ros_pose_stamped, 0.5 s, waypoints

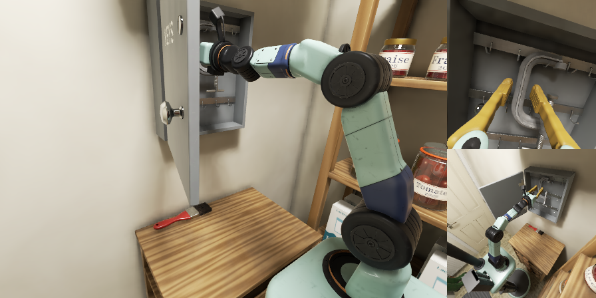R 570 26 1548, 99 -3 14, -3 -100 -2, 34. Camera -4 343 1519, 75 -55 -38, -57 -82 5
pose: {position: {x: 0.5701, y: 0.0256, z: 1.5477}, orientation: {x: 0.654, y: -0.019, z: 0.756, w: 0.004}}
gripper: {position: 0.0338}

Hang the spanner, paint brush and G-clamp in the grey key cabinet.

pose: {position: {x: 0.5124, y: 0.0273, z: 1.5411}, orientation: {x: 0.654, y: -0.019, z: 0.756, w: 0.004}}
